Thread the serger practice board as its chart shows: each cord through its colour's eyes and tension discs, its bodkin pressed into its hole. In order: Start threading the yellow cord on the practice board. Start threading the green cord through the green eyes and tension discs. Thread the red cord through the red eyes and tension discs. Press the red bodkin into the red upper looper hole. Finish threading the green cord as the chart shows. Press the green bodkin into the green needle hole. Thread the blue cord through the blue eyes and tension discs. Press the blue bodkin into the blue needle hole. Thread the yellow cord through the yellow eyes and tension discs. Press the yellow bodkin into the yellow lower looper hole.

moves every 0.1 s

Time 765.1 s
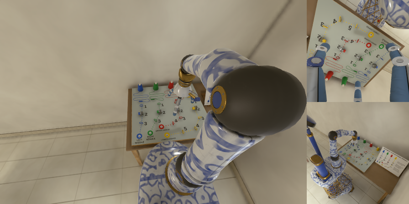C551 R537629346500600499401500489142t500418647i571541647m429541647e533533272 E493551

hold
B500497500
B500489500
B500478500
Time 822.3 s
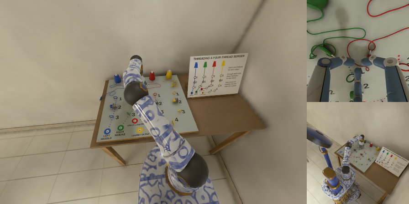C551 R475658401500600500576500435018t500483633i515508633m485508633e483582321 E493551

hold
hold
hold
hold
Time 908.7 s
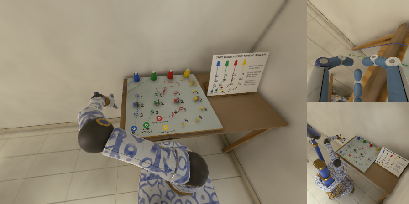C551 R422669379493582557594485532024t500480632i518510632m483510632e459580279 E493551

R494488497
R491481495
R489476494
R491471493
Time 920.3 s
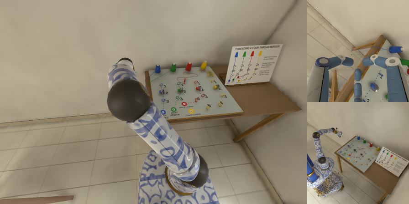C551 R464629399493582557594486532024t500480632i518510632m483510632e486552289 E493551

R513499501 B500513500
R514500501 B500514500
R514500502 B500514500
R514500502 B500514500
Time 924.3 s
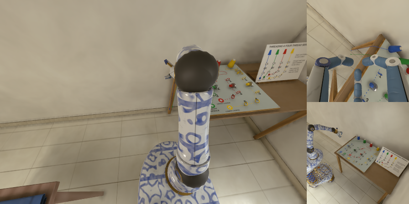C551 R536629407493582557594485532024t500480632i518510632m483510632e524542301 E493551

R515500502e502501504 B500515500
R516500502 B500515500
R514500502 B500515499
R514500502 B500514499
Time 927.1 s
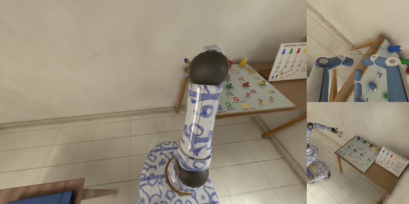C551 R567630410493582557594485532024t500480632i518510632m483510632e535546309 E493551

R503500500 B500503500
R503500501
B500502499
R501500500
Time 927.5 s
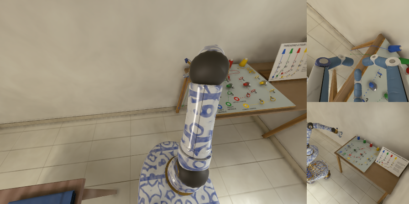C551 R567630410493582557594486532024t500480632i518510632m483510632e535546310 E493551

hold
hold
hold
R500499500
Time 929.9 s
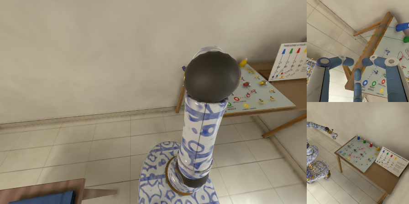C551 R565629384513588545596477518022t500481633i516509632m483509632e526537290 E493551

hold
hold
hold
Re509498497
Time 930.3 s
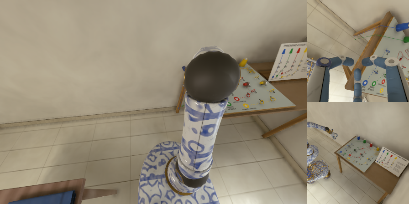C551 R565629384513588545596476518022t500481633i516509632m483509632e526537290 E493551

Re515498496
Re515498495
Re513499496
Re512499497
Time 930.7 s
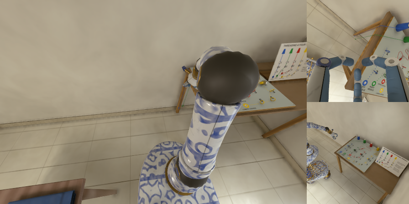C551 R565629384514588545596476518022t500481633i516509632m483509632e532536288 E493551

Re511499497
Re511499498
hold
hold
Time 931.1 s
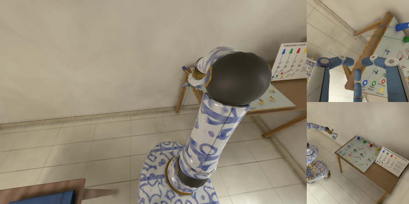C551 R565629384514588545596476518022t500481633i516509632m483509632e536536287 E493551

hold
hold
hold
R500502500
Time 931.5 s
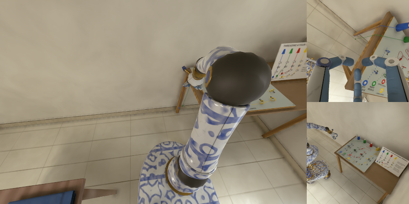C551 R565629384514588545596476518022t500481633i516509632m483509632e536536287 E493551

R500505500e502505500
R500508500e502510499
R501511500e500513499
R500514500e500516500
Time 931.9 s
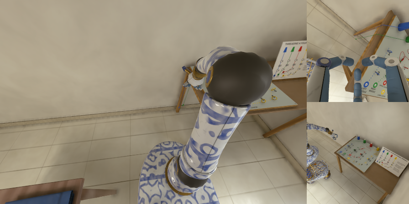C551 R565629385514588545595476518022t500481633i516509632m483509632e537535287 E493551

R500518500e500519500
R500521500e500521500
R500523500e500521501
R500526500e500521502
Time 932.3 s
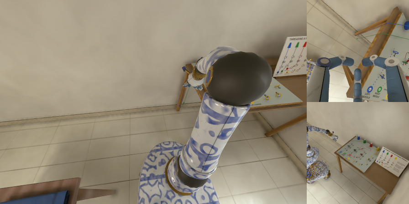C551 R565630385514588545596476518022t500481633i516509632m483509632e537535288 E493551

R500524500e500521502
R500521500e500521500
R500521500e500521500
R500521500e500521500
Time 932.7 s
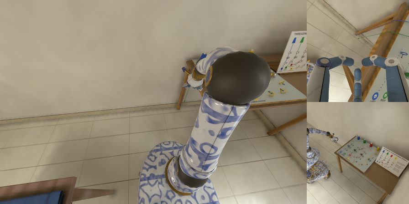C551 R565631385514588545596476518022t500481633i516509632m483509632e537535288 E493551

R500520500e500521500
R500520499e500521500
R500520500e500520499
R500520500e500520500
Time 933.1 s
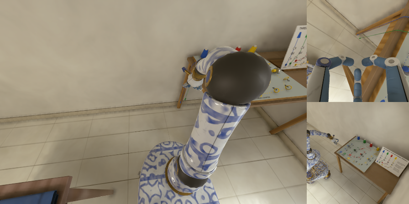C551 R565631385514588545595476518022t500481633i516509632m483509632e537535288 E493551

R500520500e500520500
R500519500e500520500
R500519500e500520500
R500519500e500520500
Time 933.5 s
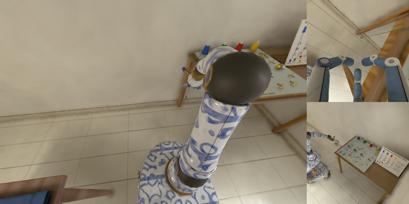C551 R565631384514588545596476518022t500481633i516509632m483509632e537535288 E493551

R500521500e500520500
R500521500e500520500
R500520500e500520500
R500519500e500520499
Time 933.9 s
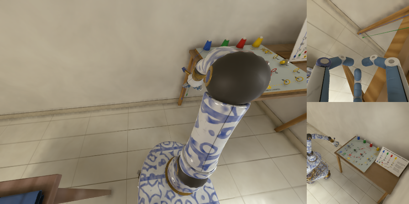C551 R565631385514588545596476518022t500481633i516509632m483509632e537535288 E493551

R500519500e500520499
R500521500e500520500
R500520500e500520500
R500519500e500520499
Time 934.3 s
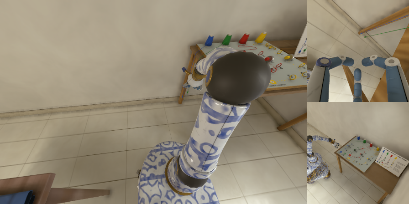C551 R565631385514588545595476518022t500481633i516509632m483509632e537535288 E493551

R500520500e500520500
R500520500e500520500
R500520500e500520500
R500519500e500520499
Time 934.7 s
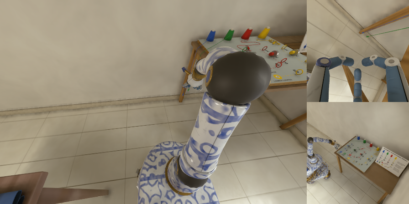C551 R565631385514588545595476518022t500481633i516509632m483509632e537535288 E493551

R500519500e500520499
R500519500e500520500
R500521500e500520501
R500520500e500520500
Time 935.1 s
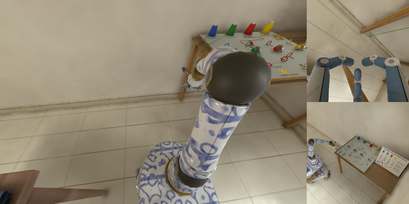C551 R565631385514588545596476518022t500481633i516509632m483509632e537535288 E493551

R500520500e500520500
R500519500e500520500
R500520499e500520500
R500520499e500520500
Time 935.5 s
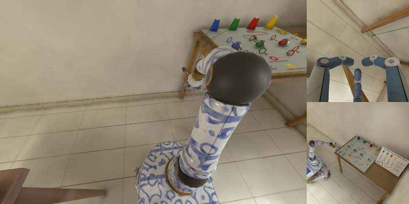C551 R565631384514588545596476518022t500481633i516509632m483509632e537535288 E493551

R500519500e500520500
R500518500e500520499
R500516500e500520498
R500513500e500518498
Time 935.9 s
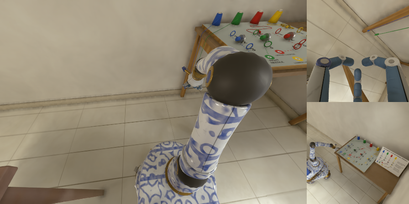C551 R565630384514588545596476518022t500481633i516509632m483509632e537535288 E493551

R500509500e500512499
R500506500e500507500
hold
hold
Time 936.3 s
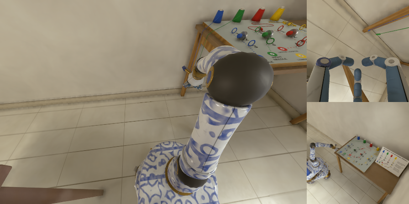C551 R565629384514588545596476518022t500481633i516509632m483509632e537536287 E493551

hold
hold
hold
hold
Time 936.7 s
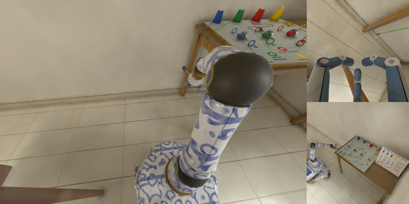C551 R565629384514588545596476518022t500481633i516509632m483509632e537536287 E493551

hold
hold
hold
hold
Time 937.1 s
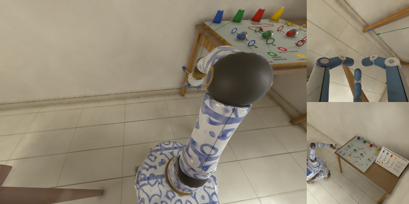C551 R565629384514588545596476518022t500481633i516509632m483509632e537536287 E493551

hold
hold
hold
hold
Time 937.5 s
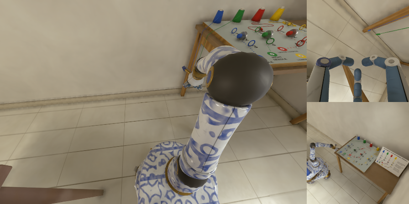C551 R565629384514588545596476518022t500481633i516509632m483509632e537536287 E493551

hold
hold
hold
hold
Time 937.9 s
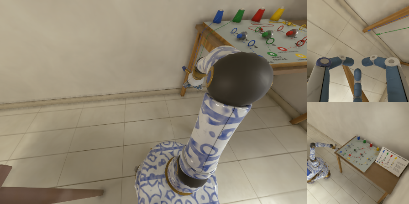C551 R565629384514588545596476518022t500481633i516509632m483509632e537536287 E493551

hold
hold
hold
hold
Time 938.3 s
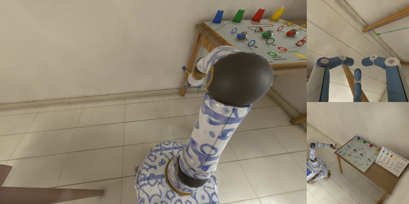C551 R565629384514588545596476518022t500481633i516509632m483509632e537536287 E493551

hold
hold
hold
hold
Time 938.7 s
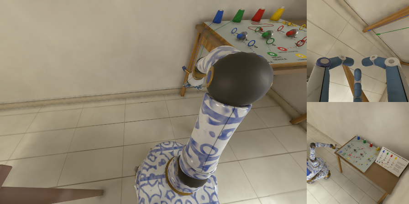C551 R565629384514588545596476518022t500481633i516509632m483509632e537536287 E493551

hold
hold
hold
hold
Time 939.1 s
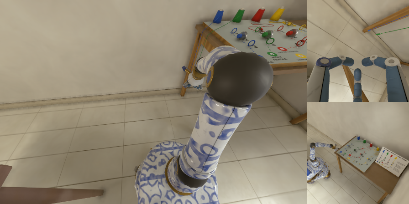C551 R565629384514588545596476518022t500481633i516509632m483509632e537536287 E493551

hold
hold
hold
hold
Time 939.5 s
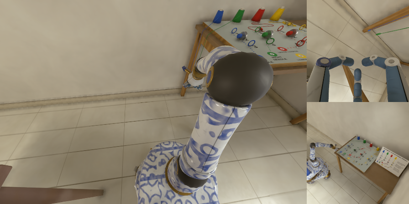C551 R565629384514588545596476518022t500481633i516509632m483509632e537536287 E493551

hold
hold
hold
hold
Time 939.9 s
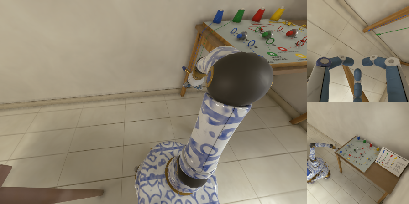C551 R565629384514588545596476518022t500481633i516509632m483509632e537536287 E493551

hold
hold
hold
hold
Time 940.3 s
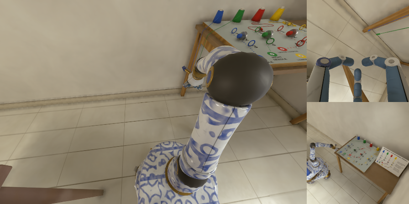C551 R565629384514588545596476518022t500481633i516509632m483509632e537536287 E493551

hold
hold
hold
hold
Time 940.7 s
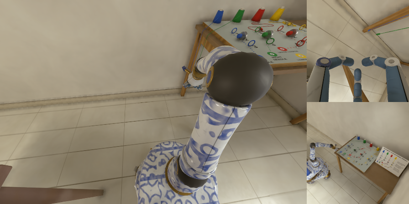C551 R565629384514588545596476518022t500481633i516509632m483509632e537536287 E493551

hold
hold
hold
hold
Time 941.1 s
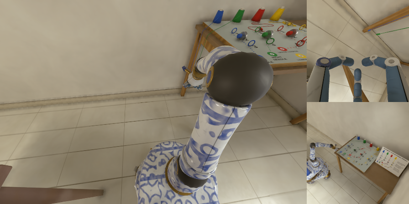C551 R565629384514588545596476518022t500481633i516509632m483509632e537536287 E493551

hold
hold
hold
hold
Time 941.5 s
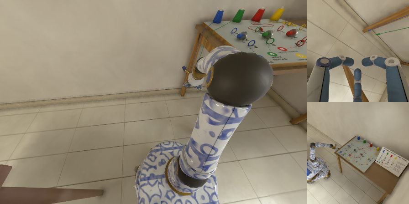C551 R565629384514588545596476518022t500481633i516509632m483509632e537536287 E493551

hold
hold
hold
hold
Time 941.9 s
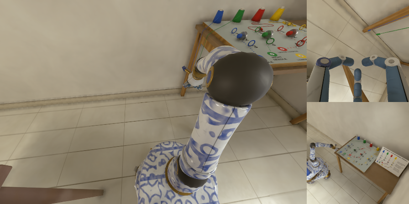C551 R565629384514588545596476518022t500481633i516509632m483509632e537536287 E493551

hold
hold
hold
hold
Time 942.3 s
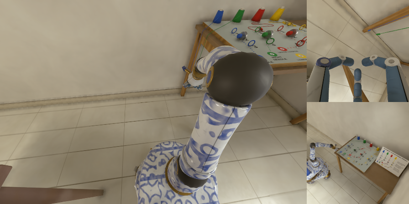C551 R565629384514588545596476518022t500481633i516509632m483509632e537536287 E493551

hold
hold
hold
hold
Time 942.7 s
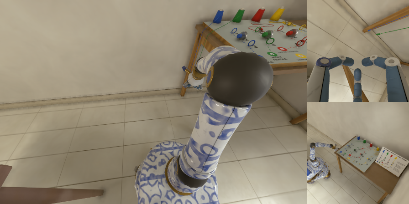C551 R565629384514588545596476518022t500481633i516509632m483509632e537536287 E493551

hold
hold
R502506506507500498500
R504513511514500496500
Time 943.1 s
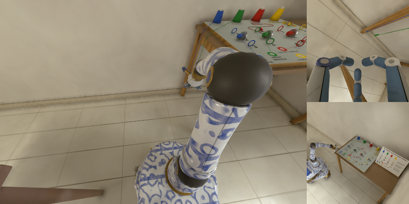C551 R566631386515585551595473516022t500481633i516509632m483509632e537536287 E493551

R504515512517500496500
R504515511517500495500
R505515511517500495500
R505515512517500495500
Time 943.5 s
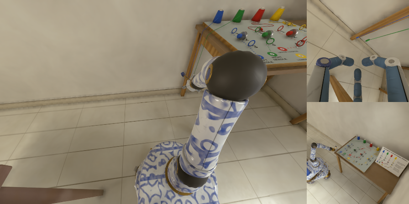C551 R568637392521568570593464508022t500481633i516509632m483509632e538537291 E493551

R505515511517500495500
R504516512517500495500
R505516512518500495500
R505516512518500495500
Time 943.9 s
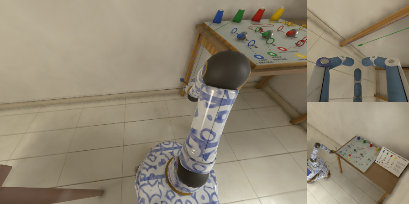C551 R570643398525547585590456498022t500481633i516509632m483509632e542543303 E493551

R504516512517500495500
R504516512517500495500
R504516512518500495500
R505516513518500495500
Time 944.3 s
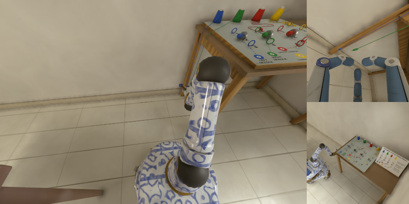C551 R572649404528523593586452486022t500481633i516509632m483509632e546555320 E493551

R505516513517500495500
R505517512517500495500
R504517512518500495500
R504517513518500495500
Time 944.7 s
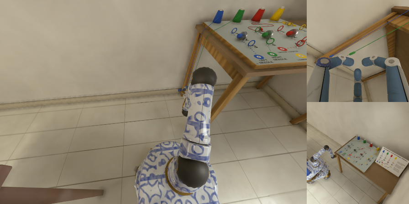C551 R574655410528497596583450474022t500481633i516509632m483509632e549575334 E493551

R505516513517500495500
R505516513517500495500
R505516512517500495500
R505516512517500495500
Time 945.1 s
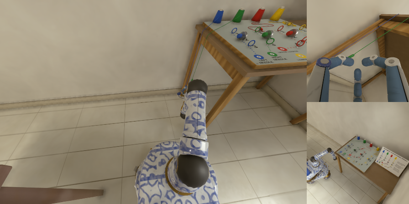C551 R576661415527471592579452462022t500481633i516509632m483509632e552597343 E493551

R505516513517500495500
R505515512516500495500
R503509506509501497500
R501503501503500499500
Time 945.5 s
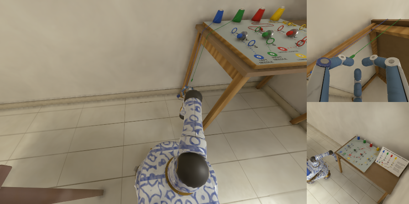C551 R578665419525453585576456453022t500481633i516509632m483509632e553617345 E493551

hold
hold
hold
hold
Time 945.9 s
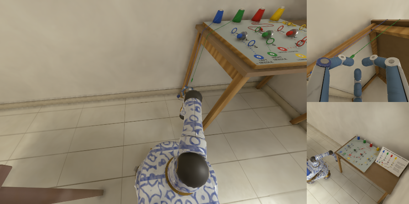C551 R578666419524453585577456453022t500481633i516509632m483509632e553617345 E493551

hold
hold
hold
hold
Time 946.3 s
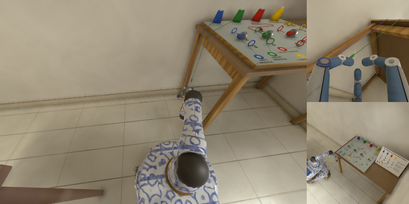C551 R578666419524453585577456453022t500481633i516509632m483509632e553617345 E493551

hold
hold
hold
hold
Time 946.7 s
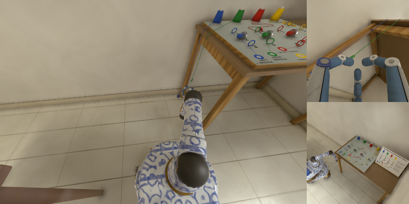C551 R578666419524453585577456453022t500481633i516509632m483509632e553617345 E493551

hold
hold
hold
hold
